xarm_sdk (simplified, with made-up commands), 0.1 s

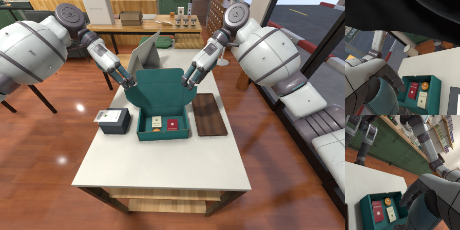R 716 -94 1041, 13 27 -95, -71 70 10, 44, tips 21 26 153, 30 90 154, 6 92 154. L 714 208 1041, 16 -27 -95, 67 74 -10, 41, tips 22 -27 153, 30 -89 155, 6 -89 154. Base. Head 0 47. Camera 221 -1 1373, 68 0 -73, 0 -100 0
right.set_servo_cartesian([715.5, -93.5, 1041.4, 174.1, 16.4, -136.2])
right.set_gripper_position(316)
right.move_thumb(21.4, 26.2, 152.9)
right.move_index(30.1, 89.6, 154.4)
right.move_middle(5.9, 92.1, 154.1)
left.set_servo_cartesian([714.2, 208.0, 1041.4, -173.9, 17.6, 139.8])
left.set_gripper_position(296)
left.move_thumb(21.6, -27.2, 153.0)
left.move_index(30.0, -88.8, 154.7)
left.move_middle(5.7, -89.2, 154.5)
base.move(0.0, 0.0, 0.0)
head.move(-0.1, 47.1)

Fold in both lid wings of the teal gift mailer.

right.set_servo_cartesian([740.2, -100.8, 1027.1, 174.4, 16.8, -130.5])
right.set_gripper_position(299)
right.move_thumb(21.4, 28.4, 152.8)
right.move_index(30.1, 88.2, 154.2)
right.move_middle(5.9, 91.4, 153.8)
left.set_servo_cartesian([724.1, 201.2, 1020.9, -174.9, 16.9, 136.2])
left.set_gripper_position(297)
left.move_thumb(21.8, -27.7, 153.1)
left.move_middle(5.8, -88.7, 154.4)
head.move(-0.2, 47.1)
